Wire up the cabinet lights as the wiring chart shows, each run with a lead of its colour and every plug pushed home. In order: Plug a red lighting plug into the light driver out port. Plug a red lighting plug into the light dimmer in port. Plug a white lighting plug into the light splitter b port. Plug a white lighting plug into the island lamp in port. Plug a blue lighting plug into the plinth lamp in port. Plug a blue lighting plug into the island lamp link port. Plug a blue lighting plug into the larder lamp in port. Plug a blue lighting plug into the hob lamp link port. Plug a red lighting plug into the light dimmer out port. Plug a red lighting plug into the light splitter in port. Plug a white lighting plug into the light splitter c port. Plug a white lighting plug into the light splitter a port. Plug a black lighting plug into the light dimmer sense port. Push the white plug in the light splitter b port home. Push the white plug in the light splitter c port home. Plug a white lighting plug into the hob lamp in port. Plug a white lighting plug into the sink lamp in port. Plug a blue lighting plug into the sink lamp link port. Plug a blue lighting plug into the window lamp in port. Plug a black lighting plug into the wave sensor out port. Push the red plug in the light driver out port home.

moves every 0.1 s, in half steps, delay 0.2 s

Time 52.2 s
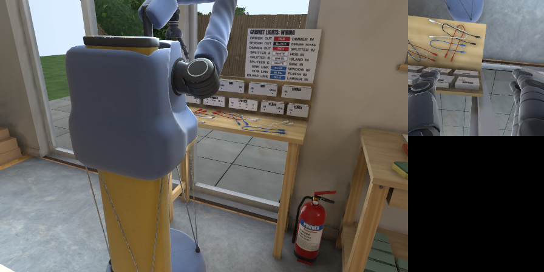C522 R454543708500600501407500538152t500408677i515590678m485590678e531459630

R498500499
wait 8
R498504496t500501500i500499500m500499500
R504514493500502500500t500509500i500491500m500491500e507494492
R512526491502506501500t500512500i500488500m500488500e513486482
R520540486503508499500t500511500i500489500m500489500e522482474
R527552481502510501500t500509499i500490499m500490499e529480471
R535568476503512502500t500507500i500489500m500489500e545494478
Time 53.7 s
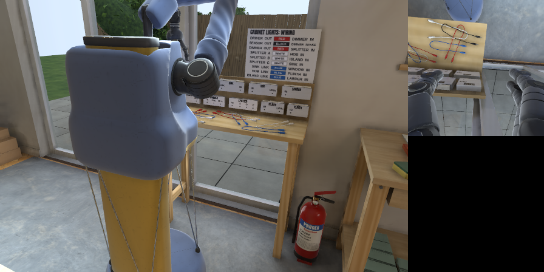C522 R457550706500600502409499542134t500421677i515577679m485577679e534457627

R543578474503514502500t500506500i500489500m500489500e565520492
R547588472503516502500t500506500i500489500m500489500e577540503
R547590472505518503500t500507500i500489500m500489500e578546506
R547588472506518501500t500507500i500489500m500489500
R545588471504518500500t500508500i500489500m500489500
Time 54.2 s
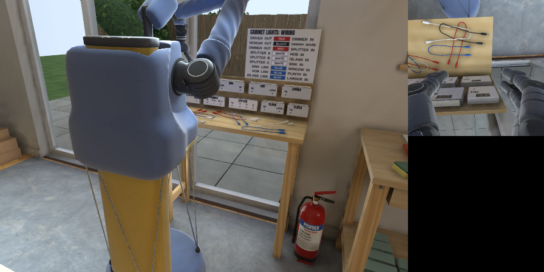C522 R469572700499600505416496555107t500431677i515561678m485561678e550462625

R545590471504518500500t500508500i500488500m500488500
R545588471504516500500t500509500i500488497m500488497e556544503
R547588472503516499500t500509499i500488491m500488491e551542500
R545588471503516499500t500509499i500488485m500488485e549546503
R545590471504518500500t500509500i500488485m500488485e550550502
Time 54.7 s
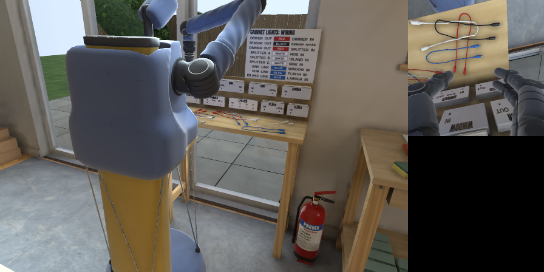C522 R482596693500600509426494567076t500444677i515542673m485542673e566474626

R544588473504518500500t500512493i500489490m500489490e547550502
R543586474504516500500t500512489i500490496m500490496e543552502
R539580477504516498500t500512485i500491499m500491499e539552504
R532572482504516498500t500512488i500494500m500494500e536562510
R522560490503514499500t500510493i500495500m500495500
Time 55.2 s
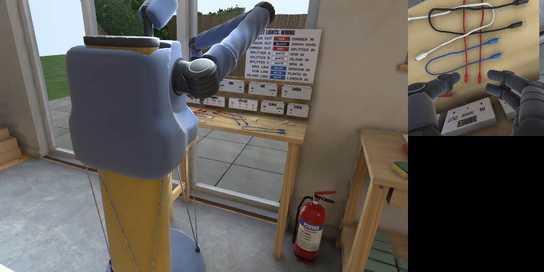C522 R493616687501599512437491577045t500460666i515527660m485527660e578488627

R515546497503512499500t500508497i500495500m500495500
R506532501503508499500t500505499
R502518501503506499500t500505500
R500510500t500504500
R498506499t500505498i500497498m500497498
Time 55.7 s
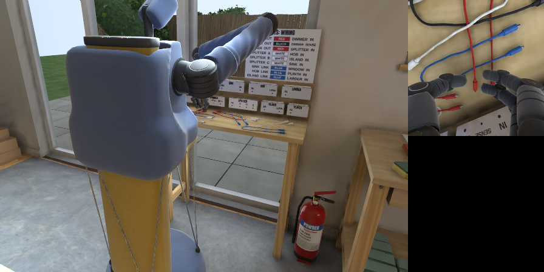C522 R498627686503599514445490583025t500473659i515521660m485521660e582498629

Rt500503500i500500499m500500499
Rt500503499i500498499m500498499
Rt500506497i500495498m500495498
Rt500501500i500499500m500499500
Rt500500501i500502501m500502501
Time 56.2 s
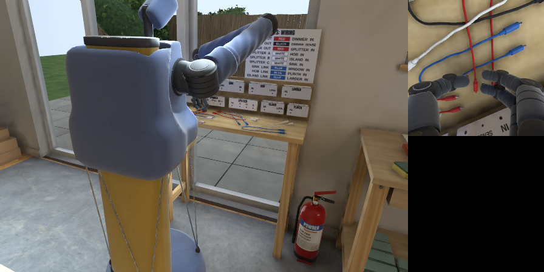C522 R497628686503599514445490583015t500479656i515517658m485517658e582498629

hold
R496502500
hold
hold
hold
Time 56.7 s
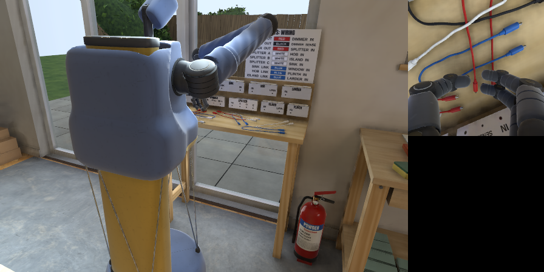C522 R497628686503599514445490583019t500478658i515520660m485520660e582498629

R500500500500496500500
R503502502500488500500
R507506504501484498500
R507508504501488498500
R504508505
R502508504
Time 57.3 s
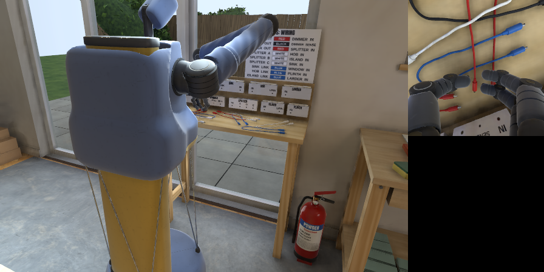C522 R499629687502599515438490578019t500478658i515520660m485520660e583499629

R502510504
R502510504e502502501
R502510504e502502501
R502508504e502504501
R502510504e504506500
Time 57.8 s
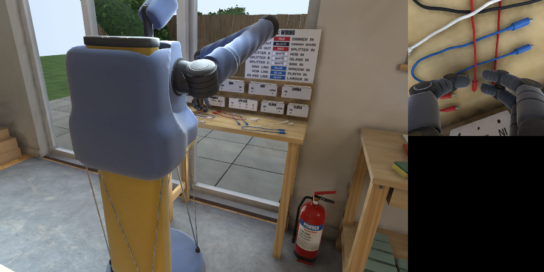C522 R500631689502599515437490577019t500478658i515520660m485520660e583500629

R503510506
R503510506
R502508504
R501506503
R501506503
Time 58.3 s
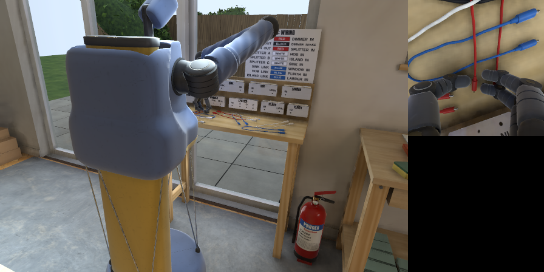C522 R501633690502599515437490577019t500478658i515520660m485520660e584502630

R501508503
R497500498
Rt500499502
hold
hold
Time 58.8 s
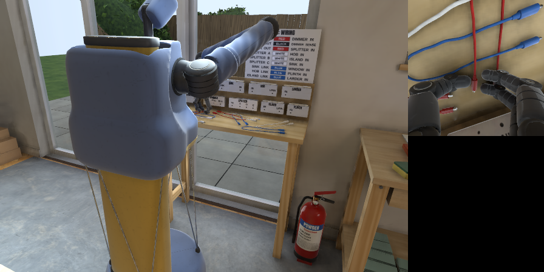C522 R502634690502599515438490577019t500478658i515520660m485520660e584502630

hold
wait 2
Rt500505500i500495500m500495500
R498502496
hold
R497502498t500503500i500495500m500495500
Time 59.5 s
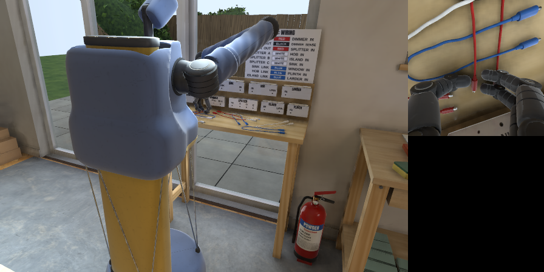C522 R502634690502599515437490577013t500482658i515517660m485517660e584502630

Rt500503500i500495500m500495500
Ri500495500m500495500
Rt500498500i500495500m500501500
Ri500495500
Ri500495500
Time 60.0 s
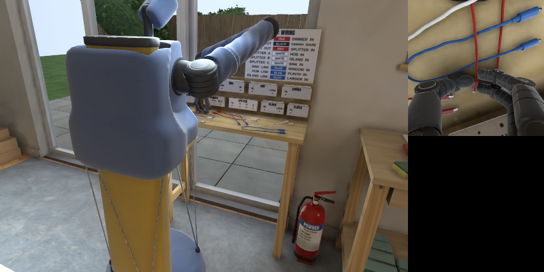C522 R501634690502599515437490577005t500484659i515511660m485513660e584502630

R498504499i500495500
Ri500495500
R498502499t500502500i500499500m500499500
Rt500505498i500498498m500496498
Rt500508497i500496497m500494497
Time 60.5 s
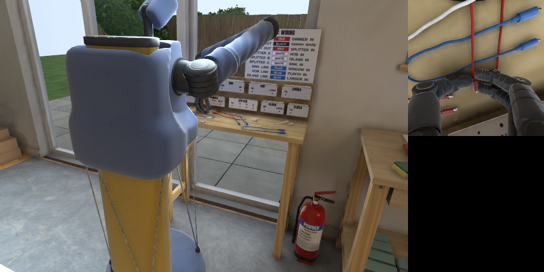C522 R501634690502599515438490577005t500482658i515506660m485514660e584502630

Rt500508496i500495497m500493497
Rt500505498i500497498m500495498
R498502499i500496498
hold
Rt500505498
